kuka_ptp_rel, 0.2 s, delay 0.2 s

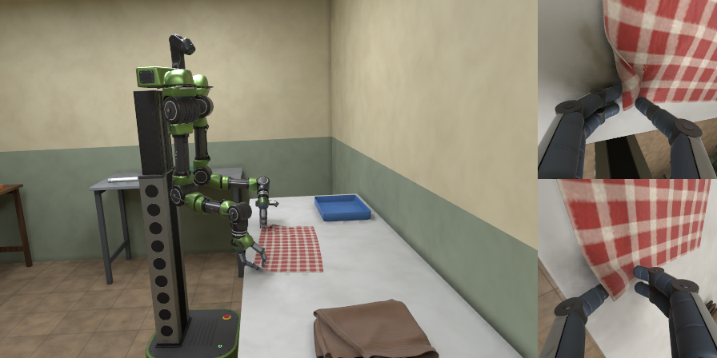R joints 38 -11 102 -3 -96 -33, 393 -414 29, 56 -5 -82, 82 -8 57, 16, tips 0 -17 146, 12 16 147, -12 16 147. L joints 1 -9 94 58 -87 88, 391 89 25, -3 -30 -95, 5 -95 30, 18, tips 0 18 146, 12 -16 147, -12 -17 147. Torso joints 720. Base. Camera 496 -1918 709, -3 98 -21, 100 2 -4

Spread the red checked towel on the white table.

R: PTP_REL {A1 0.63, A2 -0.21, A3 0.27, A4 -0.74, A5 -0.34, A6 -0.69}
R: GRIP(23.7)
R: SET_thumb({thumb_x 0.0, thumb_y -0.9, thumb_z 0.2})
R: SET_index({index_x 0.0, index_y 1.2, index_z -0.3})
L: PTP_REL {A1 -0.19, A2 -0.51, A3 1.10, A4 -2.07, A5 0.24, A6 0.31}
L: GRIP(23.6)
